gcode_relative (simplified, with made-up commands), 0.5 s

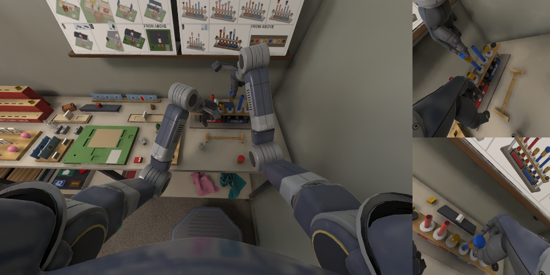R 622 -101 205, 0 0 -100, 100 0 0, 14, tips 15 27 124, 15 67 125, 7 45 63, -10 43 56, -22 42 51. L 514 2 133, 0 0 -100, -82 57 0, 19, tips 14 -23 124, 15 -71 126, 6 -44 74, -10 -40 66, -21 -39 59. Base. Camera 105 2 610, 56 2 -83, 3 -100 0

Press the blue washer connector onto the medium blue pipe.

T1 G91 G1 X-0.4 Y-0.1 Z-7.9 A0.0 B0.0 C0.0 S0.0
T2 G91 G1 X0.0 Y0.0 Z0.0 A0.0 B0.0 C0.0 S18.9
